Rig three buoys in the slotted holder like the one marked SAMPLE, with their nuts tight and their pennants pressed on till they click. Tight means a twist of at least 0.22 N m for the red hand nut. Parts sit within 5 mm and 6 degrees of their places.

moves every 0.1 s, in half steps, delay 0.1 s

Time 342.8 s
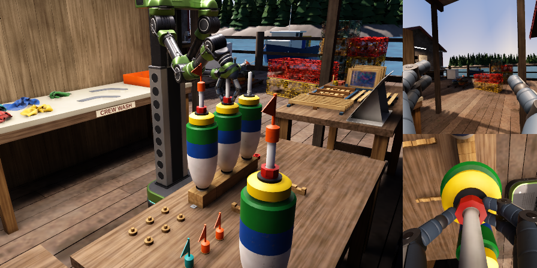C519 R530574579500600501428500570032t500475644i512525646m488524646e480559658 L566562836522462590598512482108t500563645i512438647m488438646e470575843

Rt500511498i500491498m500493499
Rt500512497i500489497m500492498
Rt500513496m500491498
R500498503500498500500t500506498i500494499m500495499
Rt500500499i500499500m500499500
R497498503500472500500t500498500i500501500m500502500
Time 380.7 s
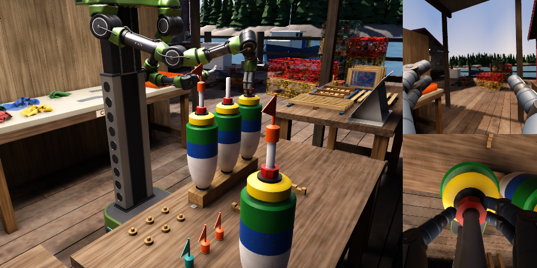C519 R558572616499600499444499417035t500473646i512525647m488525647e467541624 L507562760522462590597512481108t500563645i512438647m488438646e411575768

R497498500500640497500t500515495i500490497m500491496
R497498500500632497500t500516495i500489497m500488496
R499496502500590497500i500489497
R499496502500544497500
Rt500512497i500491498m500489498
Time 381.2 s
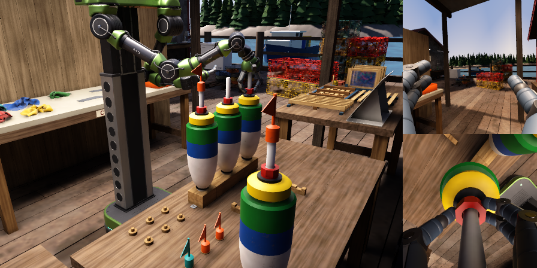C519 R558573616500600500400500494032t500475645i512524646m488525646e463551631 L507562760522462590597512481108t500563645i512438647m488438646e411575767

Rt500509498i500493499m500491498
hold
R497496500500500500500t500510497i500493498
hold
Rt500505499i500496499m500496499
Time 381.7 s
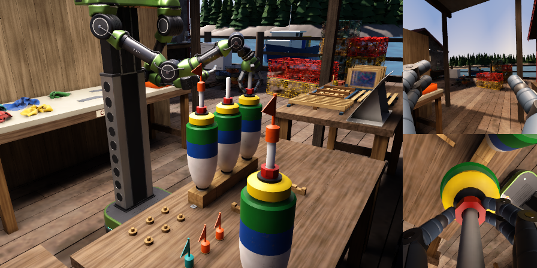C519 R558573616500600500400500497033t500475645i512524646m488525647e463551631 L507562760522462590597512481108t500563645i512438647m488438646e411575767

R496496499500498500500t500500501i500500501m500499500
R496496499500472500500t500498500i500502500m500502500
R494498500500426500500t500497500i500503500m500503500
R496498502500386500500t500497500i500504500m500504500
R497500500500366500500t500495500i500505500m500505500
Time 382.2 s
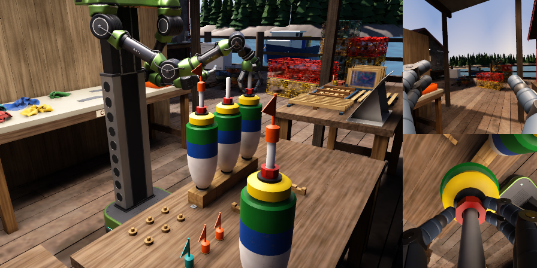C519 R558572617499600500405499470038t500472646i512526647m488527647e464548628 L507562760522462590597512481108t500563645i512438647m488438646e411575767

R498498499501360498500
R497498500501360498500i500503500
R496496502503388500500t500510500i500492500m500490500
R495496503503436500500t500503499i500498499m500498499
R496496502501502498500t500508498i500494499m500494499
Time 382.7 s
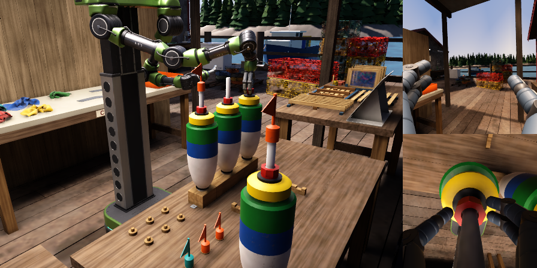C519 R558573617500600500473499404039t500472646i512528647m488527647e471529622 L507562760522462590597512481108t500563645i512438647m488438646e411575767

R496498499500566500500t500501500i500499500m500495500
R497500497500610500500t500499500i500501500m500496500
R497500500500630500500i500501500m500496500
R497500500500638497500t500504499i500497499m500499499
R497498500500640497500t500511497i500492498m500495498
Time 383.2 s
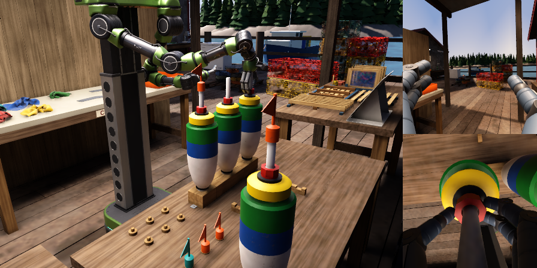C519 R558573616499600500422499437037t500472645i512527646m488524647e465546627 L507562760522462590597512481108t500563645i512438647m488438646e411575767

R499498502500616497500t500506499i500496500m500498500
R500496500500570497500t500497501i500501501m500501501
R499498502500504500500t500495501i500503500m500503501
R496498499500438500500t500494500i500504500m500504500
R496498499500390500500t500494500i500505500m500505500
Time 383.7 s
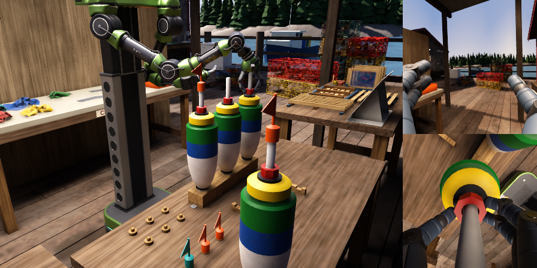C519 R558573617500600500401500488037t500472645i512528647m488524647e463550630 L507562760522462590597512481108t500563645i512438647m488438646e411575767

R496498499500366500500t500497500i500503500
R497498500501360498500i500501500m500506500
R497498503501360498500m500504500
R497496503503384500500t500507500i500492500m500495500
R497496503503430500500t500512500i500488500m500489500
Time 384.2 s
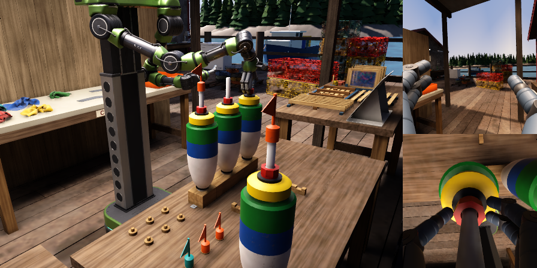C519 R558573616500600499459499409046t500468645i512531647m488530647e470533623 L507562760522462590597512481108t500563645i512438647m488438646e411575767

R496496502501494498500t500503499i500497499m500497499
R496498499500560500500t500507497i500495498m500493498
R496500499500606500500t500513495i500491497m500490496
R496498499500630500500t500514496m500488497
R497498500500638497500i500491498m500487497
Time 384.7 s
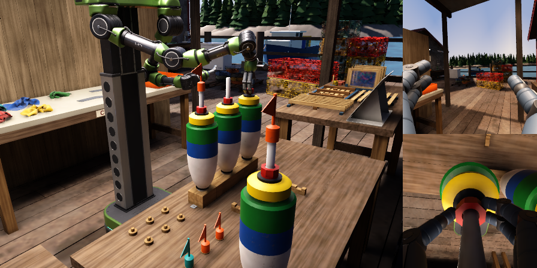C519 R558573616499600500439499421032t500475644i512524646m488525646e466542625 L507562760522462590597512481108t500563645i512438647m488438646e411575768

R497498500500640497500
R499498502500620497500t500508498i500495499m500492498
R499496502500574497500t500501500i500499500m500499500
R499496502498512499500t500499500i500501500m500502500
R497498500500444500500t500498500i500503500m500503500
